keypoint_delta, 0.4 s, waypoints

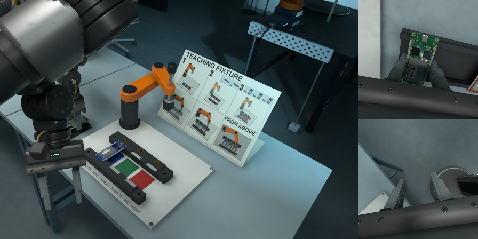R -194 540 376, 17 87 -47, -94 0 -33, 50. L -330 742 862, 0 100 0, -76 0 65, 44. Base. Camera 758, 6 62 78, 100 -10 0

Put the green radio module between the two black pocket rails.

R500500500 L502461498510499494490499507 B500500500
